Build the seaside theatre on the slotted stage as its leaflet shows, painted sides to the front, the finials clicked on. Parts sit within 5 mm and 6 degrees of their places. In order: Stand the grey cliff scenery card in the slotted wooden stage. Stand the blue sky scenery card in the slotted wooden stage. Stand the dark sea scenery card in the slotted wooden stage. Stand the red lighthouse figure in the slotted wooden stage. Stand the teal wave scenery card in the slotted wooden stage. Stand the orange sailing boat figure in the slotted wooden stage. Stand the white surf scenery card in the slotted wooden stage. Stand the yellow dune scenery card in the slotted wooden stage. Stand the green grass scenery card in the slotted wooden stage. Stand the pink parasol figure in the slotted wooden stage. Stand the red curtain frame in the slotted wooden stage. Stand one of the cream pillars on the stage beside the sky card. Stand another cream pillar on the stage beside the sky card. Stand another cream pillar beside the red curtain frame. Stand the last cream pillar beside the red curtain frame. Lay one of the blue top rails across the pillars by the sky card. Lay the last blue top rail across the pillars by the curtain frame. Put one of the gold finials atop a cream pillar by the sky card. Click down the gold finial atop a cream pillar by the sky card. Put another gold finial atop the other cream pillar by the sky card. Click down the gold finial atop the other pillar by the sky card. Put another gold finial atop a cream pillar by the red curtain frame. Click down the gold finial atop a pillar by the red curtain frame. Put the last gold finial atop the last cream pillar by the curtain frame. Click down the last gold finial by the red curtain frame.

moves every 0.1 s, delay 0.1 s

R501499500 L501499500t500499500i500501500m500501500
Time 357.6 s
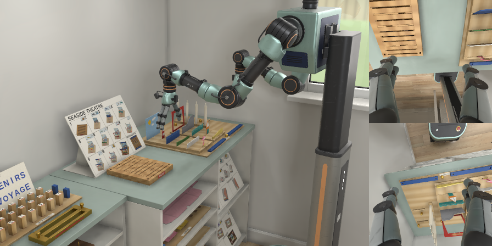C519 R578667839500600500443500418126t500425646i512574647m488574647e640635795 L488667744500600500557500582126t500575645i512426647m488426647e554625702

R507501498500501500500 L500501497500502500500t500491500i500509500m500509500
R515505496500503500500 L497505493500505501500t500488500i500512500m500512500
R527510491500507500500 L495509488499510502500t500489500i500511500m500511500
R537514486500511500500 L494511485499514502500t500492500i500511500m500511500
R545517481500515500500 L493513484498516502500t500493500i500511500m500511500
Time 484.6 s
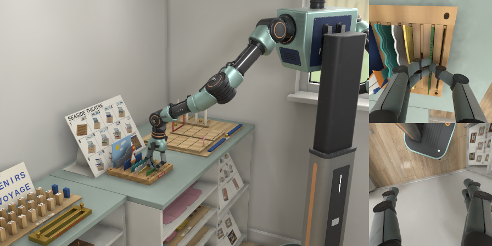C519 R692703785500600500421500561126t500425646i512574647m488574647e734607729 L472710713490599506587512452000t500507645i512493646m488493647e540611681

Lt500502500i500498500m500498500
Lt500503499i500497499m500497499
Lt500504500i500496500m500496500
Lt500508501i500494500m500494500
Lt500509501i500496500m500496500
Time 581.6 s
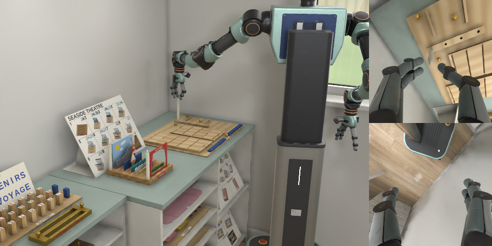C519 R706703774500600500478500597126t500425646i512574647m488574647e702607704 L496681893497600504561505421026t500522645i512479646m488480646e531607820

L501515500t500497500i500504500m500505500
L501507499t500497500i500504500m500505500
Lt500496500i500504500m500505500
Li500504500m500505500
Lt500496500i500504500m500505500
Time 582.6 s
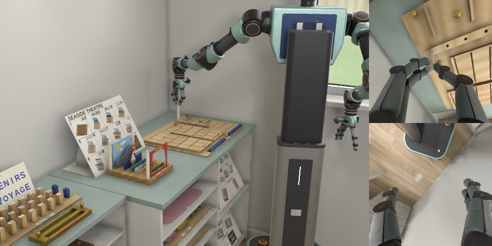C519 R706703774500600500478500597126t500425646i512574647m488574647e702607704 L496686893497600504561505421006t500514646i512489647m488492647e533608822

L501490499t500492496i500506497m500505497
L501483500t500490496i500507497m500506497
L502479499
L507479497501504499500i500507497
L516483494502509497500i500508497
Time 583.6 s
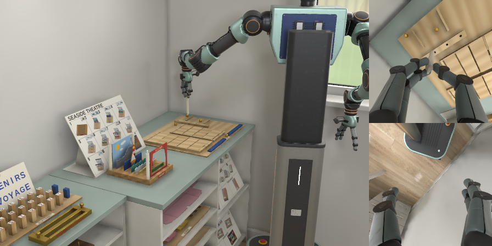C519 R706703773500600500478500597126t500425646i512574647m488574647e702607704 L513673888504600509538507408003t500512644i512489646m488494646e523607803

L522493493501507497500
L512496497
L504498499500501499500
hold
hold
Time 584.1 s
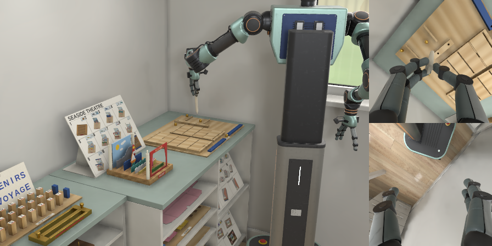C519 R706703774500600500478500597126t500425646i512574647m488574647e702607704 L521671885508599510530507405003t500512644i512489646m488494646e521607801

hold
hold
B499500503
B494501511
B488503524
B481504537
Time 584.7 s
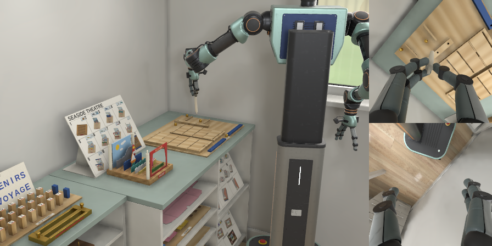C519 R706703774500600500476500597126t500425646i512574647m488574647e703607703 L518671882508599509532506405003t500512644i512489646m488494646e519607795

B475505549
B469505559
B465506568
B463506573
B461506576
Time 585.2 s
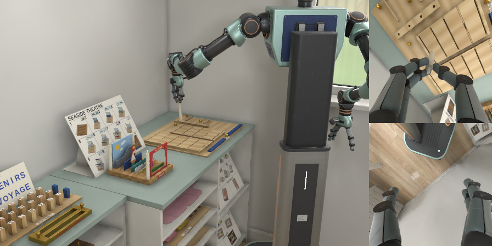C519 R697703771500600500457500590126t500425646i512574647m488574647e709607702 L491671839506599511550507414003t500512644i512489646m488494646e510606752

B459506581
B459506581
B462506577
B462506574
Li500509496m500503499 B467506564
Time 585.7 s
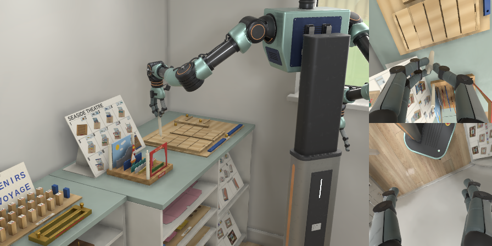C519 R686703767500600500433500574126t500425646i512574647m488574647e718607704 L470671774503599513573507431003t500512644i512489646m488494646e513607695

B472505555
B477504546
B483503535
B490502521
B496501508
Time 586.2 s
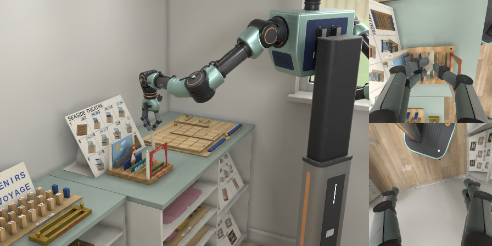C519 R681703762500600500421500561126t500425646i512574647m488574647e722607706 L467671732501599513583507445003t500512644i512490646m488494646e521607666

hold
hold
hold
hold
hold
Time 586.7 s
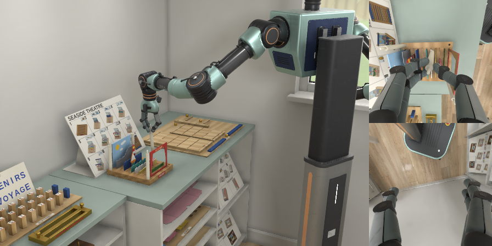C519 R681703762500600500421500561126t500425646i512574647m488574647e722607705 L466671731501599513584507445003t500512644i512490646m488494646e521607665

L510501500500503501500
L519505501499506501500
L526508502499511501500
L530510503499514502500
L533511502497516503500
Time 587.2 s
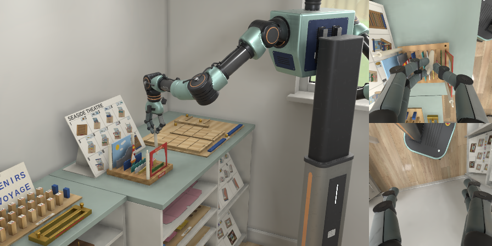C519 R681703762500600500421500561126t500425646i512574647m488574647e722607705 L474674731501599512577507436003t500512644i512490646m488494646e524608662

L532511500495515504500
L525509496495513504500
L518508493497509503500
L510505494498505501500
L505502497499503500500
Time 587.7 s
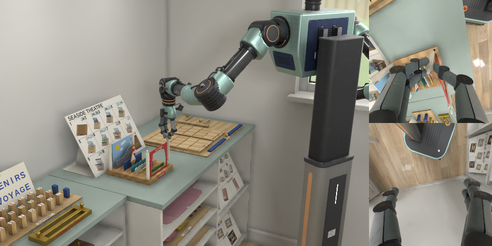C519 R681703762500600500421500561126t500425646i512574647m488574647e722607705 L487679729496600506560507420003t500512644i512490646m488494646e529612658

hold
hold
hold
L501499500
hold
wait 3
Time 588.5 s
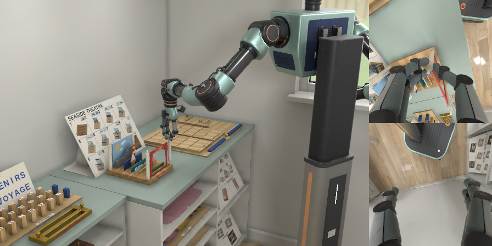C519 R681703762500600500421500561126t500425646i512574647m488574647e722607705 L487680729497600505559506419003t500512644i512490646m488494646e529612658

L499501501500500501500
L497502502
L498503502
L500502501
hold
hold
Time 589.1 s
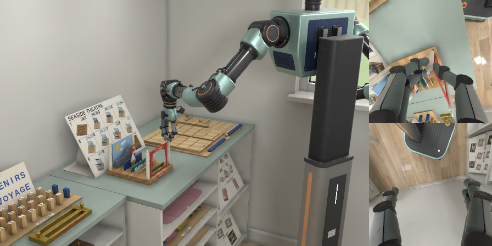C519 R681703762500600500421500561126t500425646i512574647m488574647e722607705 L486681729496600505559507419003t500512644i512490646m488494646e530613659

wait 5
L502499500
L502500500
L501502500
L501504500
L501505501
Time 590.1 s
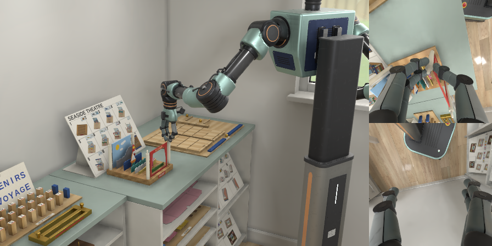C519 R681703762500600500421500561126t500425646i512574647m488574647e722607705 L487682729496600505559507419003t500512644i512490646m488494646e531614659

L501505501
L501505501
L501505500
L501504500
L501503500
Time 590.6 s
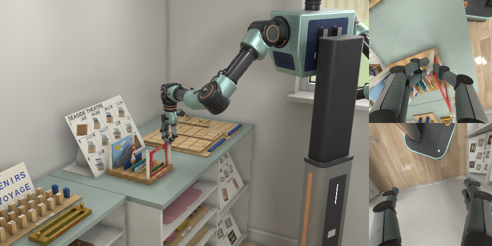C519 R681703762500600500421500561126t500425646i512574647m488574647e722607705 L487685729496600505559507419003t500512644i512490646m488494646e532616661

hold
Li500510496m500502500
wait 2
Lt500496498i500505498m500501499
Lt500499500i500501500m500500499
Lt500502500i500498500m500498500
Lt500503500i500497500m500497500
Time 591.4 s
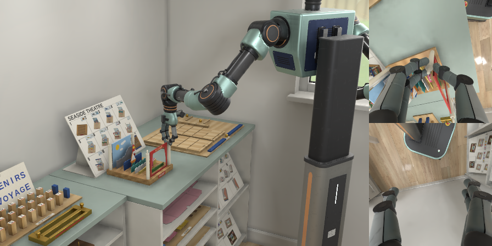C519 R681703762500600500421500561126t500425646i512574647m488574647e722607705 L487686730496600505559507419005t500513645i512489646m488494646e532616661

Lt500504500i500496500m500496500
Lt500508500i500492500m500487500
hold
Lt500504501
hold
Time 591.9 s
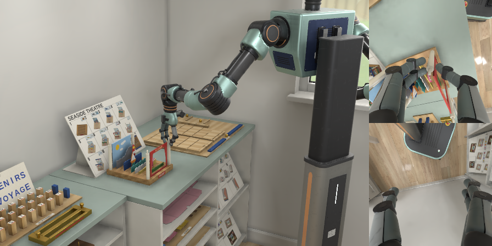C519 R681703762500600500421500561126t500425646i512574647m488574647e722607705 L487686729496600505559507419023t500521645i512481646m488482646e532616661

hold
L500495500
L500488500
L501482500
L501478500
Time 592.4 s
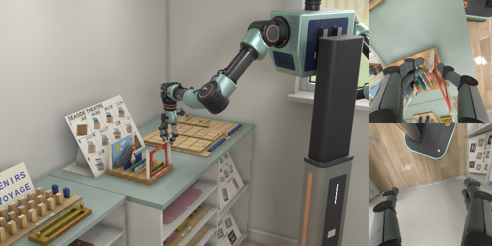C519 R681703762500600500421500561126t500425646i512574647m488574647e722607705 L487682729496600505559507419025t500521646i512479646m488480646e530614659

L502478502500497500500
L505483506500493499500
L508491512500488499500
L513497517500485499500
L515503516499484499500
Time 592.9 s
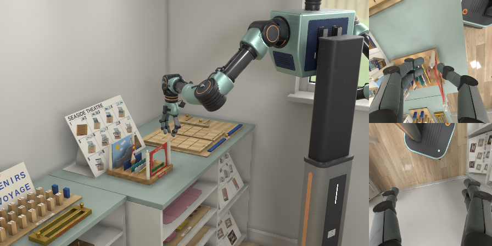C519 R681703762500600500421500561126t500425646i512574647m488574647e722607705 L490675734496600505571506429025t500521646i512479646m488480646e530614661

L516509513499483499500
L517514508500483500500
L517517503500484500500
L516516501500487500500
L514513502500491499500
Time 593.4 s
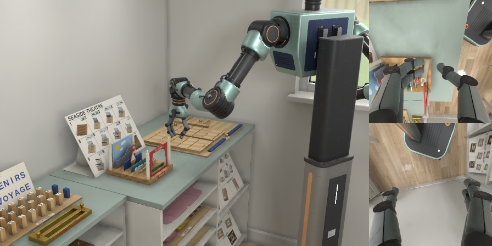C519 R681703762500600500421500561126t500425646i512574647m488574647e722607705 L498682737496600503588505452025t500521646i512479646m488480646e538623666

L509508502500495500500
L504503501
hold
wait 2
L501499500
hold
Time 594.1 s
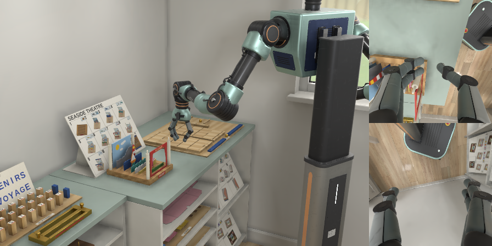C519 R681703762500600500421500561126t500425646i512574647m488574647e722607705 L500685738496600502590505456025t500521646i512479646m488480646e541625667

B501500493
B501500479
B502500464
B502500451
B503500440
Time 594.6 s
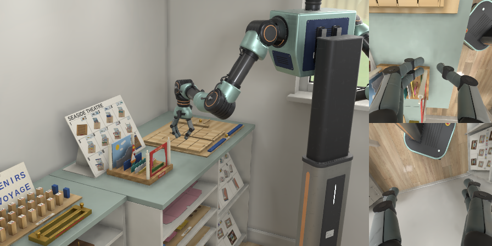C519 R685703758500600500427500568126t500425646i512574647m488574647e721607698 L503685751496600503585505448025t500521646i512479646m488480646e537625677

B504500431
B504501426
B504501425
B504500424
B504500431
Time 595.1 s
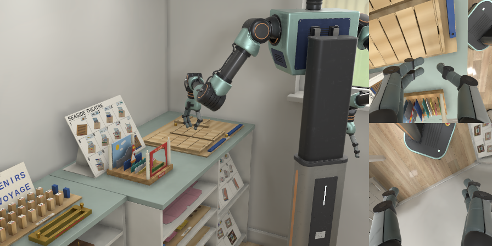C519 R696703747500600500447500585126t500425646i512574647m488574647e715607679 L518685787497600504569505427025t500521646i512479646m488480646e532625707

L501499500 B503500439
B502500450
B502500463
B501500478
hold
